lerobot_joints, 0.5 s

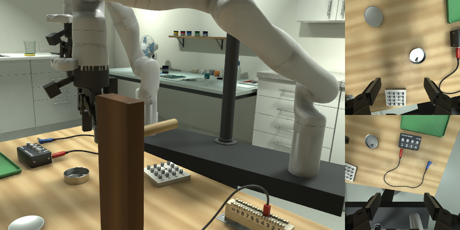R joints -18 27 -49 81 20 81 148, 495 -224 230, 0 0 -100, 0 -100 0, 85. L joints 25 61 -32 27 28 95 166, 639 -17 135, 1 0 -100, -41 -91 0, 85. Camera 1087 494 347, -81 -54 -25, -56 83 3
{"right_j1.pos": -17.5, "right_j2.pos": 26.6, "right_j3.pos": -49.2, "right_j4.pos": 81.0, "right_j5.pos": 20.1, "right_j6.pos": 81.4, "right_j7.pos": 148.4, "right_grip.pos": 100, "left_j1.pos": 24.5, "left_j2.pos": 61.0, "left_j3.pos": -32.1, "left_j4.pos": 27.2, "left_j5.pos": 28.1, "left_j6.pos": 94.9, "left_j7.pos": 165.8, "left_grip.pos": 100}

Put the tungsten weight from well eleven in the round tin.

{"done": true}
